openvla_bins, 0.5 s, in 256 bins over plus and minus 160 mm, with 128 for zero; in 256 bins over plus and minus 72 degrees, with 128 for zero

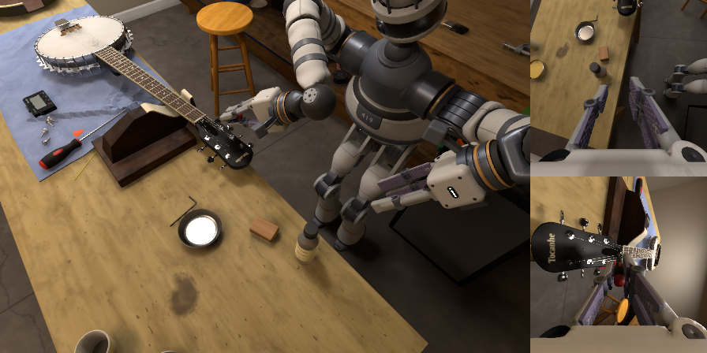R -77 -140 741, -78 1 63, -44 -72 -53, 13. L 208 34 525, -51 30 81, 61 -53 58, 35. Camera 670, 0 -58 -81

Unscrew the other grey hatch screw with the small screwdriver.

125 128 133 128 128 128 0 128 128 128 128 128 128 74
